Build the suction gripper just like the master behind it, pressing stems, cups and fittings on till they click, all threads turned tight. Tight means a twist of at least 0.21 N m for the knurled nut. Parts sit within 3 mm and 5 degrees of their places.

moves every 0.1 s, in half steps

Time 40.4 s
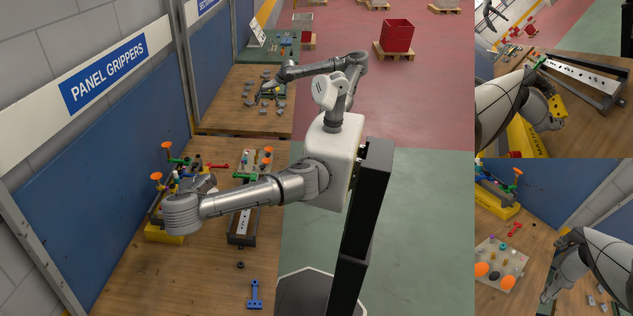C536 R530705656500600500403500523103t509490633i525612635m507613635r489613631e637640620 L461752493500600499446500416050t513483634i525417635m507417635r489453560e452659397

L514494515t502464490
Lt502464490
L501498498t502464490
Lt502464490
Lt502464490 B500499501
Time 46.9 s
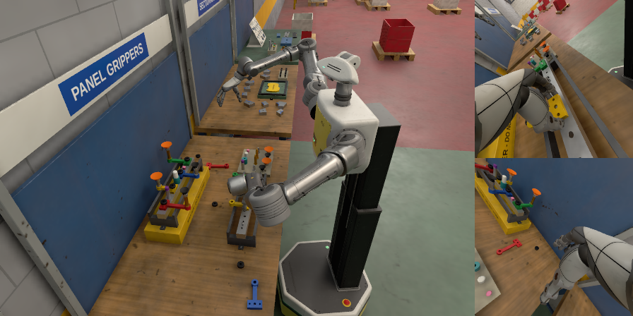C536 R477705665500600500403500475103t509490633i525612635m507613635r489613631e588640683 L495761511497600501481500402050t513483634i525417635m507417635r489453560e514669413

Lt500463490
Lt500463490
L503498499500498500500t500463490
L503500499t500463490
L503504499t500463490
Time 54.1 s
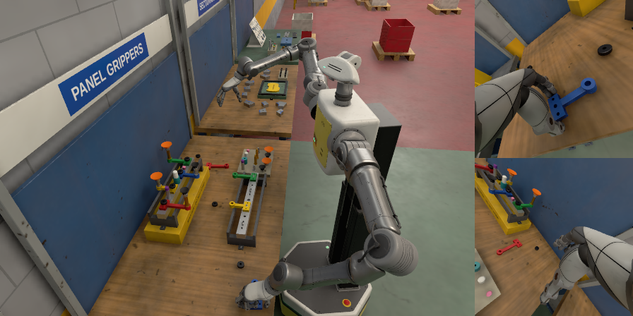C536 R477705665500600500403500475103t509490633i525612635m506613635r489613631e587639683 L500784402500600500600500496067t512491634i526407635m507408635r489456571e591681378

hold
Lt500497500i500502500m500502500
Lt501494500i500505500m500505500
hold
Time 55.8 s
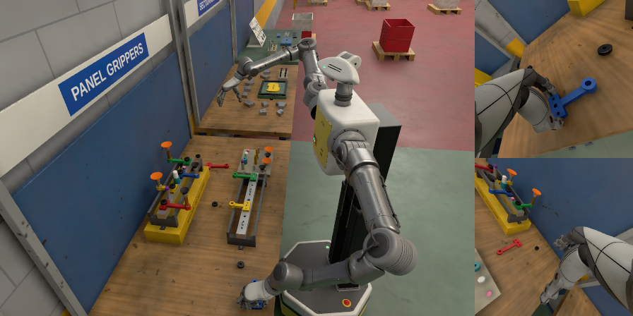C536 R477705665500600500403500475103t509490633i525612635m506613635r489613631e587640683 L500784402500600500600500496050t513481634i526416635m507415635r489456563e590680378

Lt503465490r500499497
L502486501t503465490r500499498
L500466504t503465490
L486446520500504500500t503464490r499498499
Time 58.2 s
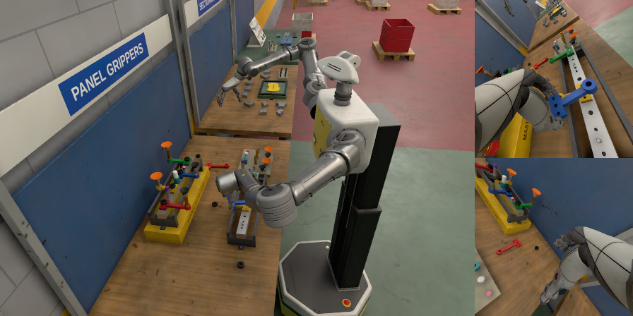C536 R477705665500600500403500475103t509490633i525612635m506613635r489613631e588639683 L480750505500600499507499400050t513482634i526416635m507415635r488453560e519664408

L558496603502538501500t502464490e445516563
L562500601503534499500t502464489e446514570
Re497506501 L564504597501528498500t502464489e450518570
L564506590500520500500t502464489
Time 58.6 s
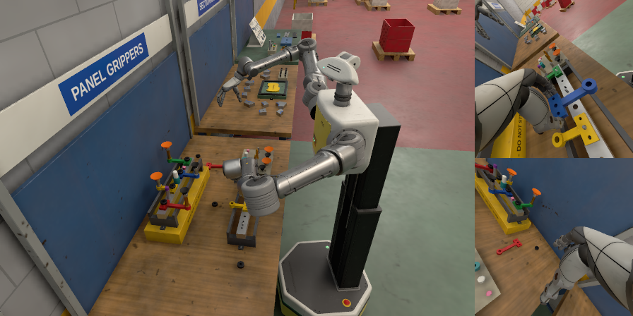C536 R477705665500600500403500475103t509490633i525612635m507613635r489613631e588640683 L492751527500600499484499401050t513481634i526416635m507415635r488453560e508667422

L560510576t501464490
L549516556503502499500t501465490
L533522535503500499500t501465490i499519496
L519520520t501464489
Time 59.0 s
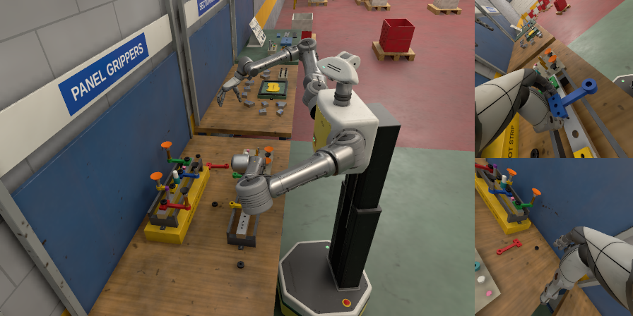C536 R477705665500600500403500475103t509490633i525612635m506613635r489613631e588640683 L501755538500600499481499402050t513482634i526416635m507415635r488453560e503675431

Lt501464490
Lt501464490
Lt501464490
L504498498t501464490
Lt501464490
Lt501464490
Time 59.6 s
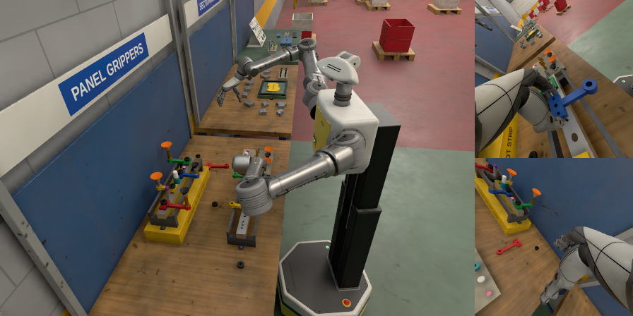C536 R477705665500600500403500475103t509490633i525612635m507613635r489613631e588640683 L501756539500600500481500402050t513482634i527416635m508415635r488453560e503677432

Lt501464490
Lt501464490
Lt501464490
L501500498t501464490
L498502496498498496500t501464490
L494504494499496495500t502464490
L496506495t502464490
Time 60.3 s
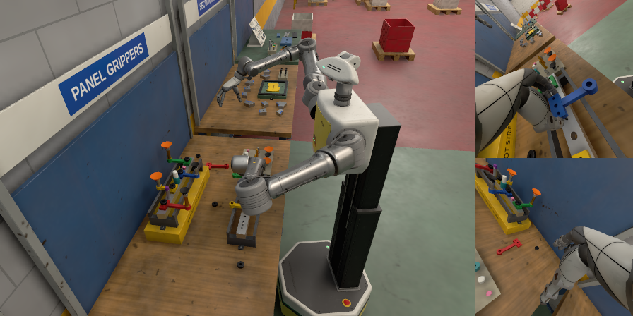C536 R477705665500600500403500475103t509490633i525612635m506613635r489613631e588640683 L500756538502600499483499402050t513482634i527416635m508415635r488453560e503677432

L500510496t502464490
L504510498498500499500t502464490
L504510498t502464490
L503510499500500500500t502464490
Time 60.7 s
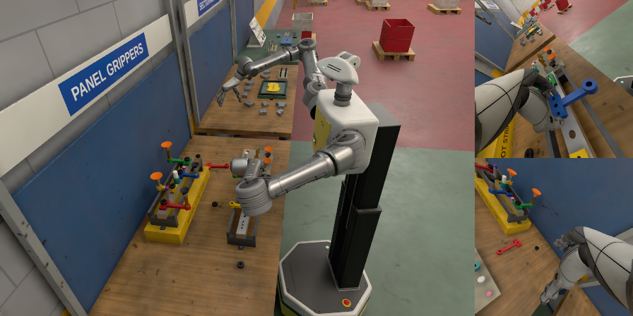C536 R477705665500600500403500475103t509490633i525612635m507613635r489613631e588640683 L500759538503600498483499401050t513482634i527416635m508415635r488453560e503678432

L503510499t502464490
L503510499t502464490
L504510498t502464490
L502508497t502464490
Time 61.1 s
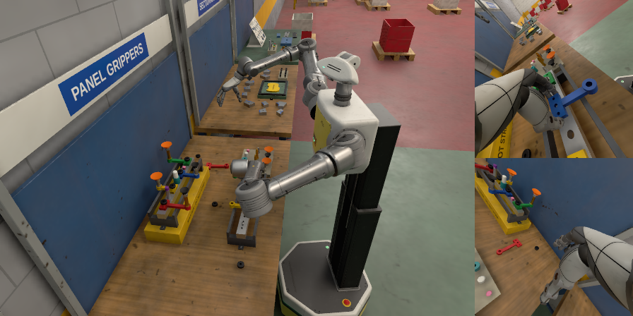C536 R477705665500600500403500475103t509490633i525612635m507613635r489613631e588640683 L500762538503600499483499401050t513482634i527416635m508415635r488453560e503680433

L501508498t502464490
L503510499t502464490
L504510498t502464490
L502510497t502464490m499518496
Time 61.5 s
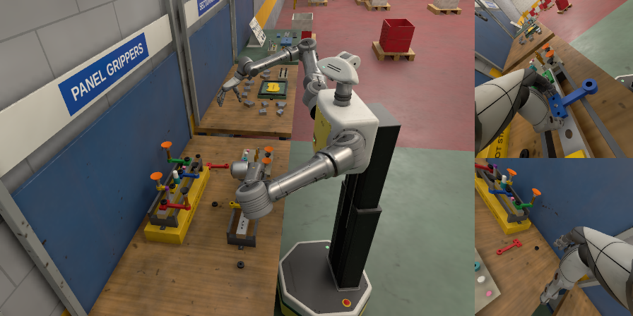C536 R477705665500600500403500475103t509490633i525612635m507613635r489613631e588640683 L500764538503600499483499401050t513482634i527416635m508415635r488453560e503682433

Lt502464490
Lt502464490
L503498499t502464490
Lt502464490
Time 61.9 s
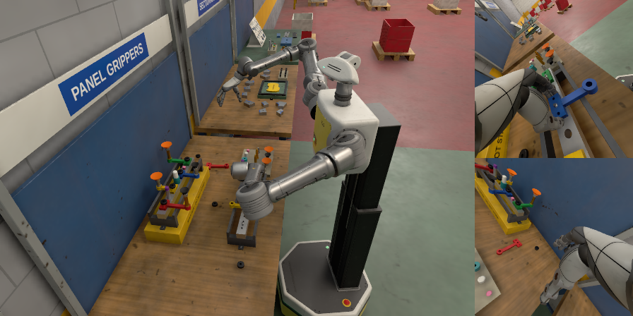C536 R477705665500600500403500475103t509490633i525612635m506613635r489613631e588640683 L500764538503600499483499401050t513482634i527416635m508415635r488453560e504683433

Lt502464490
Lt502464489i497519496
Lt502464489
Lt502464489
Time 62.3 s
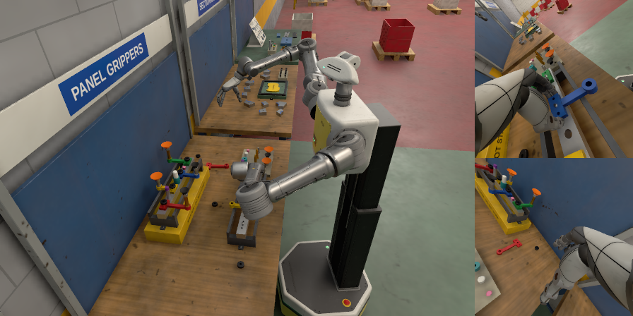C536 R477705665500600500403500475103t509490633i525612635m507613635r489613631e588640683 L500764538503600499483499401050t513482634i526416635m508416635r488453560e504683433

L502500497t501478496i499512499m499511498
Lt500496500i500502500m500502500
Lt500501500i500499500m500499500
hold
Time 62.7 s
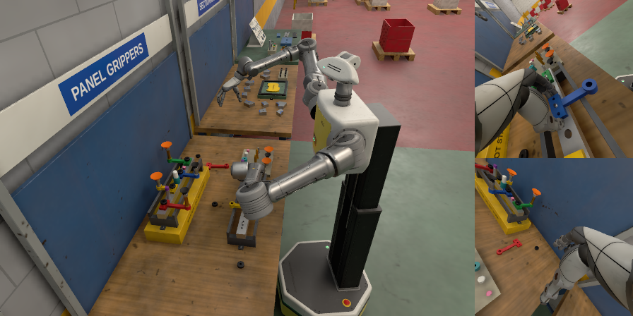C536 R477705665500600500403500475103t509490633i525612635m506613635r489613631e588640683 L500764538503600499483499401053t513484634i526414636m507414635r488453560e504682433

Li500499500m500499500
Lt500500499m500499500
Lt499503500i500496500m500496501
Lt499509499i500492499m500492500r500502504
Lt499507500m500490500r500501505
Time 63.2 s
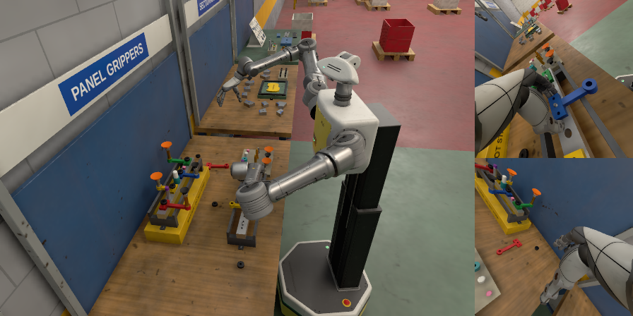C536 R477705665500600500403500475103t509490633i525612635m506613635r489613631e588640683 L500764538503600499483499401064t512489633i526408635m507410635r488454562e504682433

Lt499503500i500497500m499491500r501501506
Li499501500m499494500r501501506
Li499503500
Lt500499500r500502504
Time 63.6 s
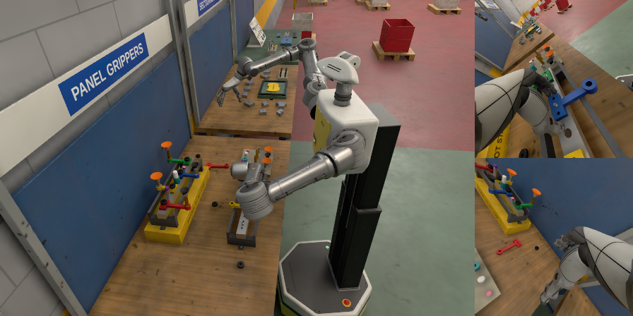C536 R477705665500600500403500475103t509490633i525612635m507613635r489613631e588640683 L500764538503600499483499401069t512490634i525408635m507403635r489456569e504682433

hold
Lm500500501
L503492499m500501501r500500501
L503474499
L503460499m500503500
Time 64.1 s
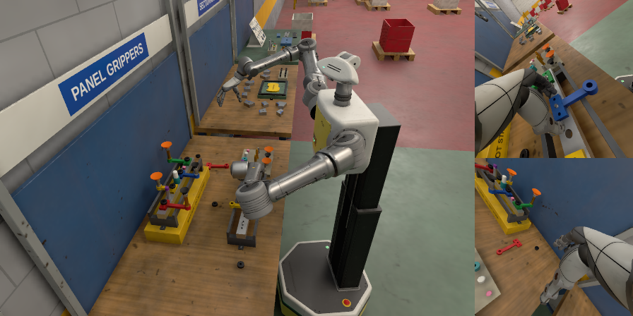C536 R477705665500600500403500475103t509490633i525612635m506613635r489613631e588640683 L500762538503600499483499401068t512490634i525409635m507404636r489457571e503681433

L503456499m500504500
L503464499m500504500
L504480498
hold
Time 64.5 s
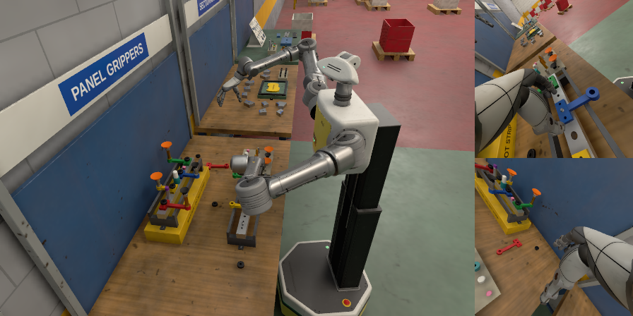C536 R477705665500600500403500475103t509490633i525612635m507613635r489613631e588640683 L500755538503600499483499401066t512490634i525409635m506408636r489457571e503676432

hold
hold
Lt500501501i500498501m500504499
Lt499506502i497491502m499519491
Lt498514501i494484501m499535473
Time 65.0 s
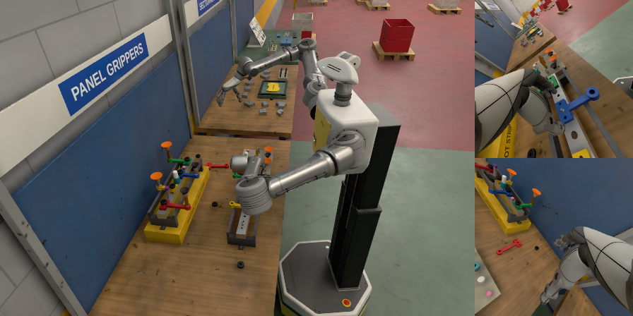C536 R477705665500600500403500475103t509490633i525612635m507613635r489613631e588640683 L500755538503600499483499401066t512492635i525405636m506415633r489457571e503676432

Lt497517499i493483499m500538458
Lt498513498i494489498m501524456
Lt499507498
Lm501501489
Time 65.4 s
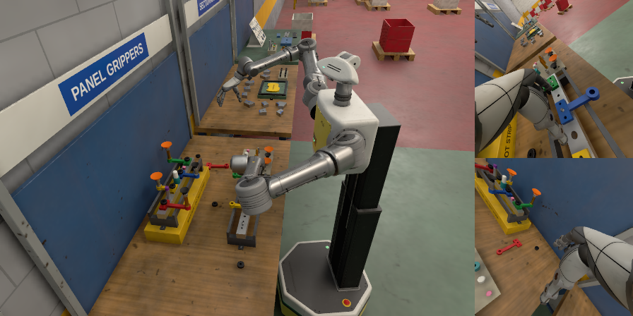C536 R477705665500600500403500475103t509490633i525612635m507613635r489613631e588640683 L500755538503600499483499401072t509509633i517389635m506453584r489457571e503676432

Lm500500497
hold
hold
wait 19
L494494478t501494501i500508501
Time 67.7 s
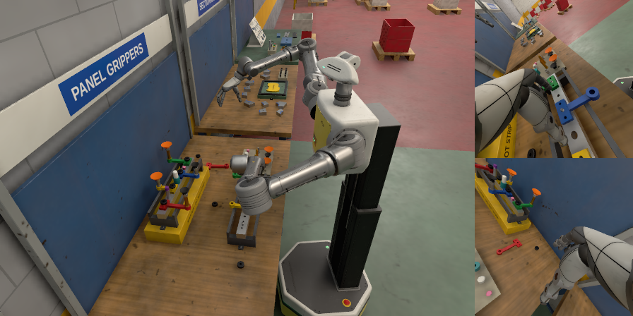C536 R477705665500600500403500475103t509490633i525612635m507613635r489613631e588640683 L500755538503600499483499401074t509510633i517388634m506453581r489457571e503676432

L484490456500498500500t501491501i499511501
L474490429500494500500t502489501i500513501
L467496409500486500500t502490500i500511500
L460500394500478500500t502490500i500511500e547474426
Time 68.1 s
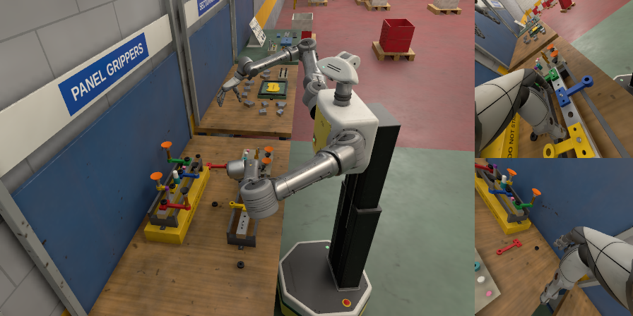C536 R477705665500600500403500475103t509490633i525612635m506613635r489613631e588640683 L495754525503600499488499401055t511498634i516403635m506453581r489457571e509672421

L458502388500472500500t502490500i500511500
L456504389499468502500t502490500i500511500
L457506390499464502500t502490500i500511500
L459508391500462500500t502490500i500505500
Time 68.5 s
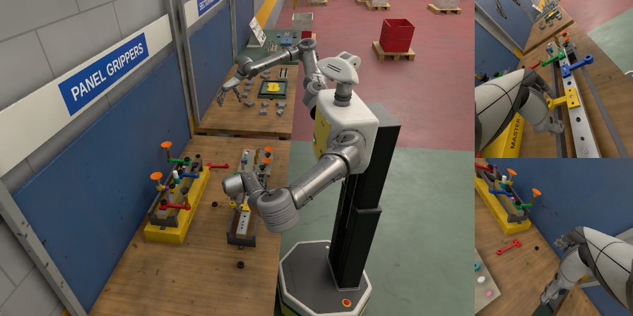C536 R477705665500600500403500475103t509490633i525612635m507613635r489613631e588640683 L485755502503600500511500401035t513486634i516417635m506453581r489457571e521668406

L457508390500460500500t502492500i500504500
L456510392499458502500t500495499i501508499m500500499r500500499
L458510393499456502500t500504500i500501500r499500500e552496458
L460510394499456502500t500502500i499500500r500500501e548498465
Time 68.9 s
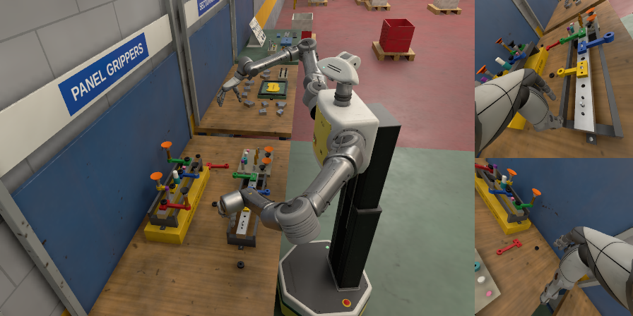C536 R477705665500600500403500475103t509490633i525612635m507613635r489613631e588640683 L476757479502600501540500408025t514479634i517423635m506453580r489457571e534667395

L459510395499456502500t500499501r500500501e543502469
L460512394499454502500t501487498i501512498m500500499r500500499
L459512395499454502500t500499500i500500501m500500501r500500499
L459512395499456502500t500497500i500501500m500500501
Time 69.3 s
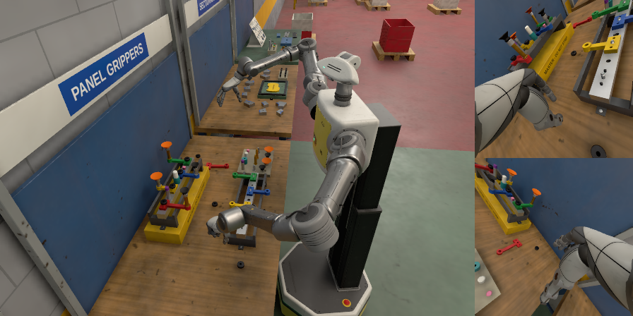C536 R477705665500600500403500475103t509490633i525612635m506613635r489613631e588640683 L467760458502600501568499426018t515474633i517427635m507453579r489457571e544668389

L459514395499456502500t499504501i499494501
L460514394499456502500
L459514395498458503500
L457516394498458503500
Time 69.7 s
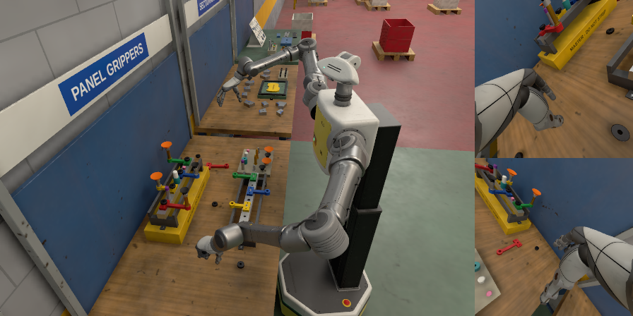C536 R477705665500600500403500475103t509490633i525612635m507613635r489613631e588640683 L458763436501600501587500451024t514477634i516422636m507453580r489457571e549672386

L458518393499460502500
L456520392499464502500
L455520393497468501500e481516510
L457524394497470501500e476514514
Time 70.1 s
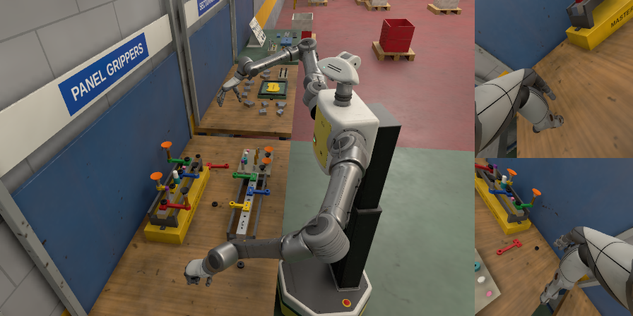C536 R477705665500600500403500475103t509490633i525612635m506613635r489613631e588640683 L449767413501600501597500475024t514478634i516421636m507453580r489457571e549675387

L458524397497476501500
L461526408499486502500
L467528425
L475528447
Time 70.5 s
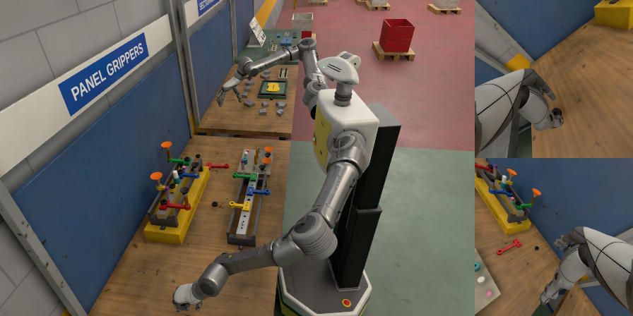C536 R477705665500600500403500475103t509490633i525612635m507613635r489613631e588640683 L441773393500600501599500487024t514478634i516421636m507453580r489457571e542678391

L485524466497500501500
L493516484
hold
hold
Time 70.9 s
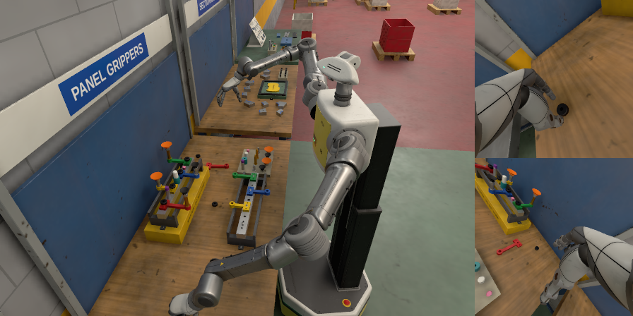C536 R477705665500600500403500475103t509490633i525612635m506613635r489613631e588640683 L439777388500600501599500487024t514478634i516421636m507453580r489457571e539682393

hold
hold
hold
L502498504
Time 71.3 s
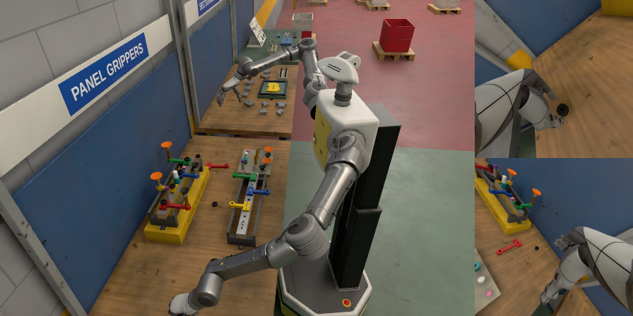C536 R477705665500600500403500475103t509490633i525612635m506613635r489613631e588640683 L439777389500600500599500487024t514478634i516421636m507453580r489457571e539682393

hold
hold
hold
L503514502
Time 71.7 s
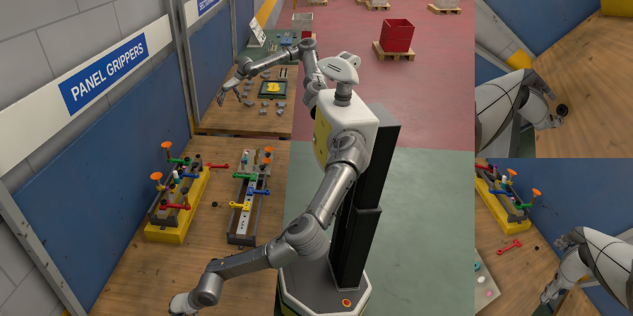C536 R477705665500600500403500475103t509490633i525612635m507613635r489613631e588640683 L439777389500600500599500487024t514478634i516421636m507453580r489457571e539681393

L503528502
L503534502
L502528501
L502516501
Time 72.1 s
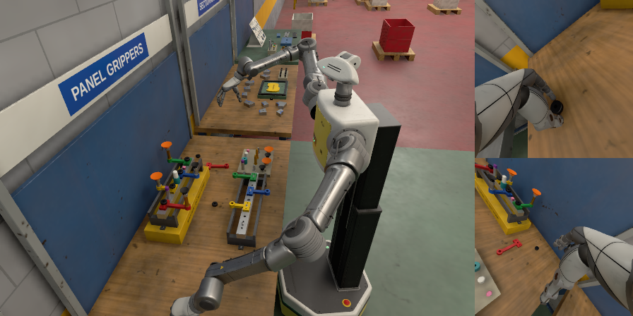C536 R477705665500600500403500475103t509490633i525612635m507613635r489613631e588640683 L439784389500600500599500487024t514478634i516421636m507453580r489457571e537686395

hold
hold
Lt500497500i500502500
Lt501494500i500506500
hold
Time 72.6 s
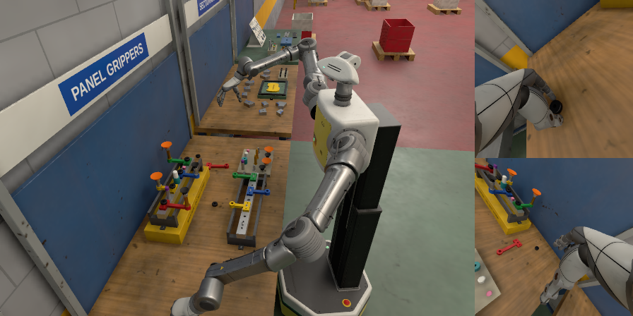C536 R477705665500600500403500475103t509490633i525612635m506613635r489613631e588640683 L439784389500600500599500487021t514475634i516423636m507453580r489457571e537687395

Lt501495500i500506500
Lt501496500i500506500
Lt501496500i500506500
Lt500498499i500504499
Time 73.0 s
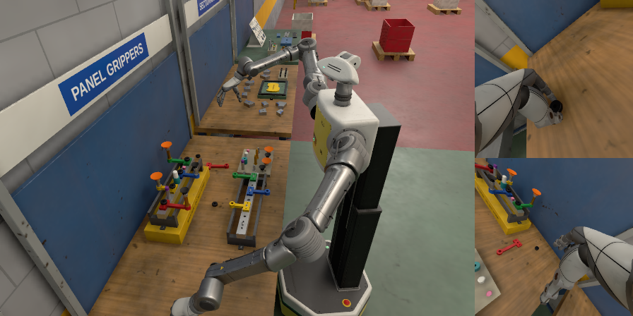C536 R477705665500600500403500475103t509490633i525612635m507613635r489613631e588640683 L439784389500600500599500487014t515471635i516429636m507453580r489457571e537687395

Lt500491498i501509497m500500498r500500498
Lt501484496i502515495m500500496r500500497
Lt501482495i502516495r500500497
Lt502481495i503516495m500500497r500500497
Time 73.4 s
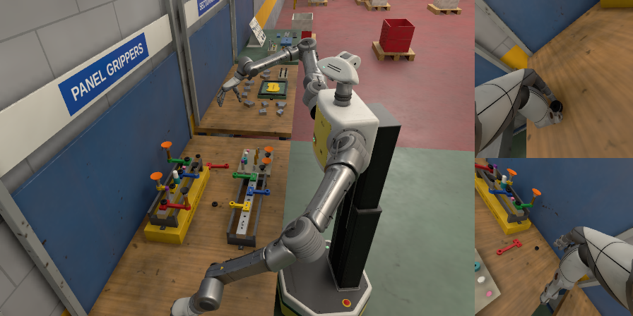C536 R477705665500600500403500475103t509490633i525612635m507613635r489613631e588640683 L439784389500600500599500487013t515470634i516430635m507453577r489457568e537687395

Lt502482495i503517495m500500497r500500497
Lt501482495m500500497r500500497
Lt501482495m500500497r500499497
Lt501482495m500500497r500499497
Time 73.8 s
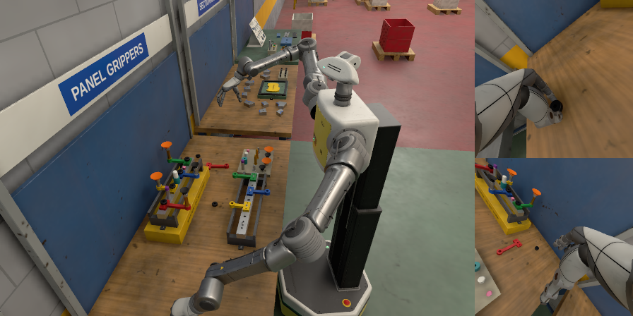C536 R477705665500600500403500475103t509490633i525612635m507613635r489613631e588640683 L439784389500600500599500487012t515470634i517430635m507453574r489456565e537687395

Lt501482495m500500497r500499497
Lt501482495m500500497
Lt501482495m500500497r500499498
L503496499t501482495m500499497
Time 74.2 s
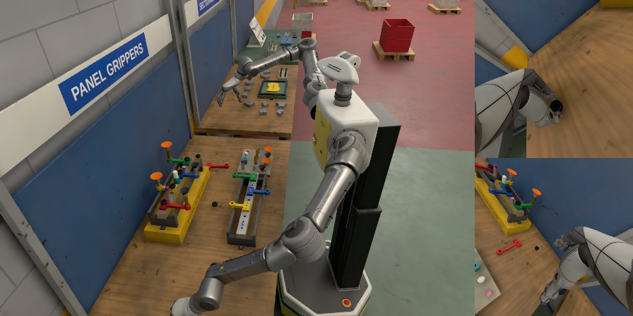C536 R477705665500600500403500475103t509490633i525612635m506613635r489613631e588640683 L439784389500600500599500487013t515470634i517430635m507452570r489455561e537687395

Lt501482495r500498499
Lt501482495
Lt501482495
Lt501482495
L502486504t502482495
L504464509t502482495
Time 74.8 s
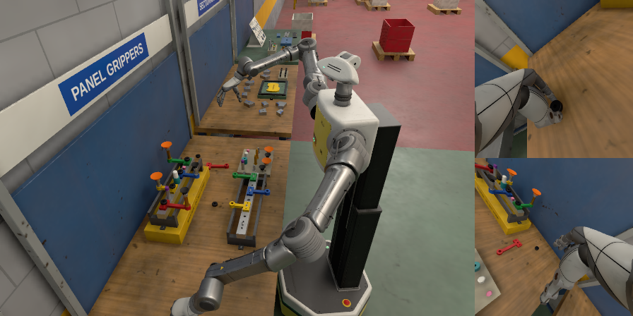C536 R477705665500600500403500475103t509490633i525612635m506613635r489613631e588640683 L439783389500600500599500487013t515470634i517430635m507451568r489453560e537686395

L505442528t502482495
L508432558500504500500t502482495
L512432588500510500500t502482495e515452486
L514440607500514500500t502482495e510466490
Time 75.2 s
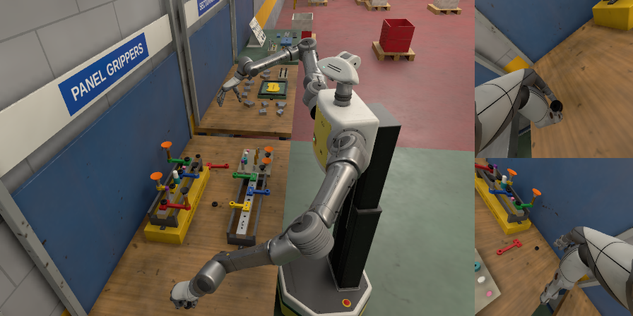C536 R477705665500600500403500475103t509490633i525612635m506613635r489613631e588640683 L440771400500600500599500484013t515470634i517430635m507451568r489453560e541676391

L517450618502518501500t502482495e506480494
L520460622502522501500t502482495e498490499
L521466623503524499500t502482495e491494504
L523470624501526498500t502482495e486494508
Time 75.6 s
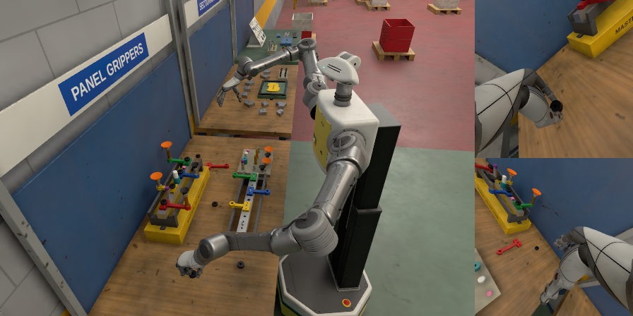C536 R477705665500600500403500475103t509490633i525612635m506613635r489613631e588640683 L443762425499600500595500470013t515470634i517430635m507451568r489453560e543673390

L527472622501526498500t502482495e482494511
L528474623500528500500t502482495e472494516
L532482620503530499500t502482495
L533482618503530499500t502482495
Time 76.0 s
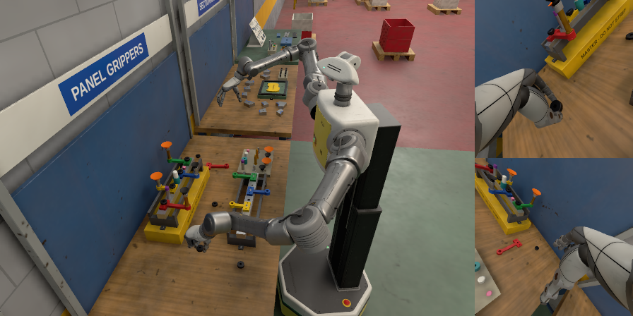C536 R477705665500600500403500475103t509490633i525612635m506613635r489613631e588640683 L448757450500600499588500452013t515470634i517430635m507451568r489453560e539672392

L536482618501530498500t502482495
L540484618500532500500t502482495
L543486617500532500500t502482495
L547486615501532498500t502482495e459500532
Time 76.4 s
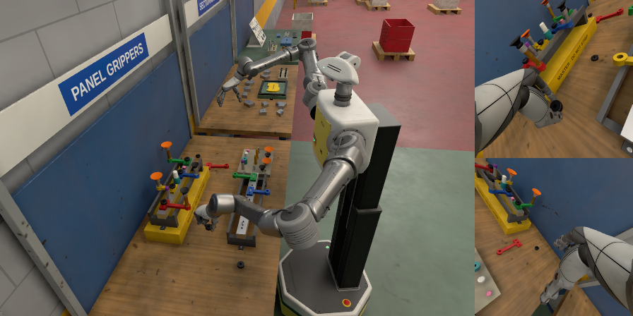C536 R477705665500600500403500475103t509490633i525612635m507613635r489613631e588640683 L456754475499600499575500433013t515470634i517430635m507451568r489453560e532674397

L548488613501532498500t502482495e452500539
L551488612503532499500t502482495e453506542
L553492612502530501500t502482495e453512545
L556492611500530500500t502482495
